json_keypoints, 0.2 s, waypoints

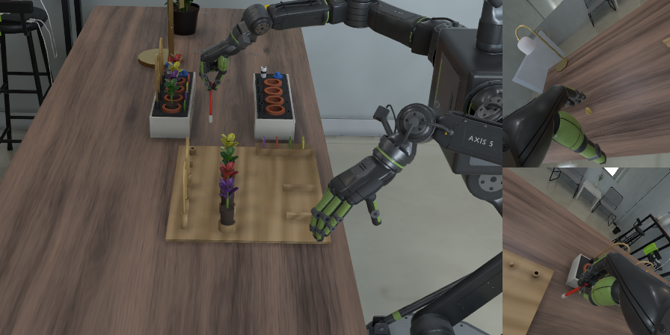R 629 -385 175, 6 1 -100, 99 -15 6, 0, tips 15 43 124, 24 55 126, 7 51 125, -10 41 61, -21 40 55. L 368 422 258, 0 0 -100, -96 -26 0, 96, tips 15 12 123, 21 -106 124, 4 -106 125, -13 -107 122, -28 -104 102. Base. Camera 576 1563 1008, -3 -87 -49, -100 1 3
{"right": {"points": [622.2, -386.5, 294.6, 619.2, -383.8, 174.2, 638.9, -386.8, 175.3], "thumb": [14.8, 42.5, 124.5], "index": [24.0, 54.9, 125.8], "middle": [6.7, 51.5, 125.2], "ring": [-9.6, 40.8, 61.1], "little": [-21.4, 39.9, 55.5]}, "left": {"points": [367.4, 421.7, 378.1, 312.0, 406.3, 257.9, 423.9, 436.8, 258.3], "thumb": [15.1, 12.0, 123.1], "index": [21.1, -105.7, 124.2], "middle": [4.0, -106.2, 125.3], "ring": [-12.5, -106.9, 121.5], "little": [-28.1, -104.4, 102.2]}, "base": [0.0, 0.0, 0.000]}

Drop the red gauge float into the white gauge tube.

{"right": {"points": [594.6, -433.0, 302.3, 594.6, -429.7, 181.9, 614.1, -433.9, 183.5], "thumb": [15.8, 46.9, 123.7], "index": [22.7, 51.8, 124.8], "middle": [6.6, 50.0, 124.6], "ring": [-9.6, 41.0, 61.0], "little": [-21.2, 39.9, 55.4]}, "left": {"points": [367.6, 421.7, 377.9, 312.3, 406.3, 257.6, 424.2, 436.8, 258.1]}, "base": [-0.1, -0.1, 0.000]}
